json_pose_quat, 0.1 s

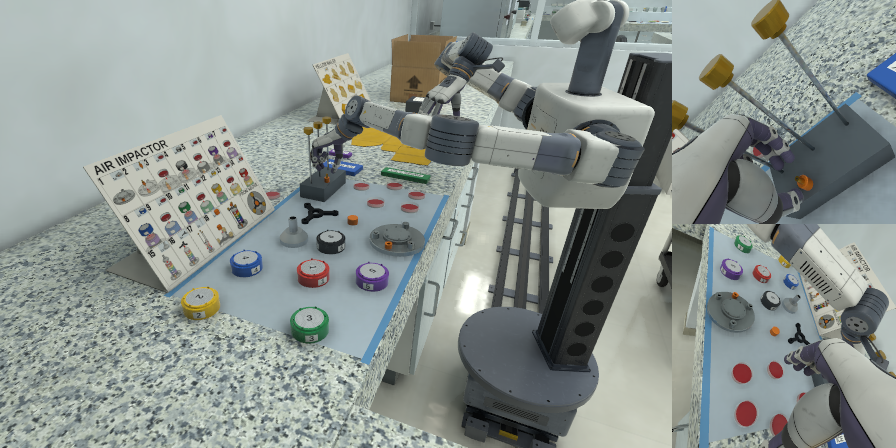R 370 -80 224, 0 0 -100, 81 59 0, 96, tips 15 -12 123, 21 106 124, 4 106 125, -13 107 122, -28 104 102. L 700 -81 94, 7 -3 -100, -91 41 -8, 28, tips 15 -26 124, 23 -69 125, 6 -69 126, -10 -40 66, -21 -39 60. Base. Camera 589 1097 567, 6 -87 -49, -100 -7 0
{"right": {"position": [0.370, -0.080, 0.224], "rotation": [0.002, 0.453, 0.891, 0.001], "gripper": 0.096, "thumb": [0.015, -0.012, 0.123], "index": [0.021, 0.106, 0.124], "middle": [0.004, 0.106, 0.125], "ring": [-0.013, 0.107, 0.122], "little": [-0.028, 0.104, 0.102]}, "left": {"position": [0.700, -0.081, 0.094], "rotation": [0.023, -0.541, 0.840, -0.033], "gripper": 0.028, "thumb": [0.015, -0.026, 0.124], "index": [0.023, -0.069, 0.125], "middle": [0.006, -0.069, 0.126], "ring": [-0.010, -0.040, 0.066], "little": [-0.021, -0.039, 0.060]}, "base": [0.000, 0.000, 0.000]}

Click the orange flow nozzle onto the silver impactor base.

{"left": {"position": [0.702, -0.082, 0.089], "rotation": [0.025, -0.538, 0.842, -0.034], "middle": [0.007, -0.069, 0.125]}}
